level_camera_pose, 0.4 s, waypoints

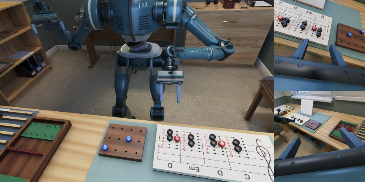R -425 250 785, 47 31 -83, -85 -10 -51, 110. L 108 465 506, -8 58 -81, -100 0 10, 58. Base. Camera 1349, -4 63 78, 100 6 0
R394562446547531417415490449110 L527616377492558419400500510058 B500500500

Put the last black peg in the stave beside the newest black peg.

L528615380492558419400500510059
